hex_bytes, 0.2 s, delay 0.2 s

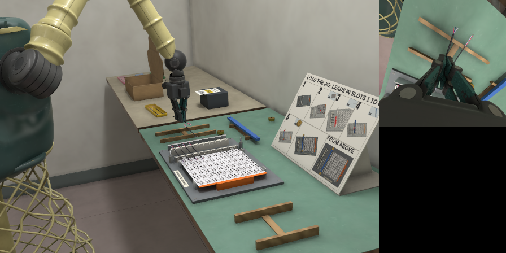R -76 555 1691, 1 100 0, 86 -1 51, 2. Base. Camera 642, -2 33 94, 100 7 0

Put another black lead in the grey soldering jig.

6B86FC7D87FD7F92F5FFF800800800
